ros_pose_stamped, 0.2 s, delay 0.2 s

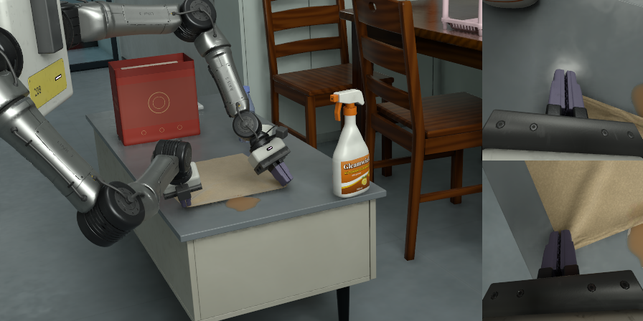R 322 183 29, -2 54 -84, 94 29 16, 2. L 568 305 28, 57 -35 -74, -72 -64 -25, 2. Base. Camera 703 -1496 714, -13 94 -33, 99 11 -7
right_pose: {position: {x: 0.3220, y: 0.1832, z: 0.0290}, orientation: {x: -0.552, y: -0.784, z: -0.225, w: 0.172}}
right_gripper: {position: 0.0017}
left_pose: {position: {x: 0.5682, y: 0.3048, z: 0.0284}, orientation: {x: 0.834, y: -0.421, z: 0.357, w: 0.030}}
left_gripper: {position: 0.0018}
base: {forward: 0.0000, left: 0.0000, turn_left: 0.000}

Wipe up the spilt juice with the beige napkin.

right_pose: {position: {x: 0.3082, y: 0.1698, z: 0.0289}, orientation: {x: -0.553, y: -0.782, z: -0.232, w: 0.170}}
right_gripper: {position: 0.0043}
left_pose: {position: {x: 0.5579, y: 0.2909, z: 0.0283}, orientation: {x: 0.828, y: -0.427, z: 0.363, w: 0.022}}
left_gripper: {position: 0.0043}
base: {forward: 0.0000, left: 0.0001, turn_left: 0.000}
